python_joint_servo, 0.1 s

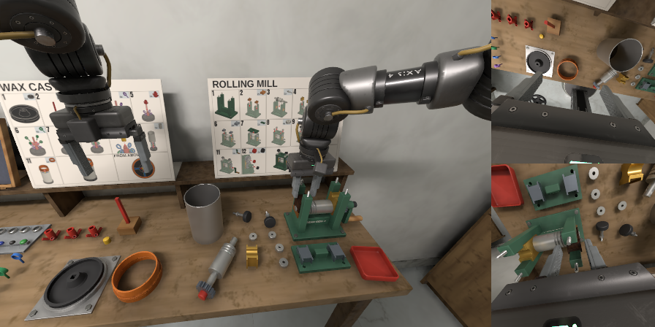R joints 130 23 -124 99 -68 33 -19, 533 -218 150, 0 0 -100, 0 100 0, 43. L joints 148 21 -126 97 -76 51 154, 486 227 292, 0 0 -100, 0 -100 0, 110. Torso joints 599. Base. Camera 140 -9 498, 85 -8 -52, -10 -100 0
right.servo_j([2.264, 0.405, -2.161, 1.733, -1.193, 0.579, -0.326])
right.gripper.move(0.043)
left.servo_j([2.586, 0.375, -2.202, 1.690, -1.323, 0.892, 2.691])
left.gripper.move(0.110)
torso.move(0.599)
base.move(0.000, 0.000, 0.000)

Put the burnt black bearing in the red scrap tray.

right.servo_j([2.226, 0.416, -2.160, 1.758, -1.172, 0.527, -0.303])
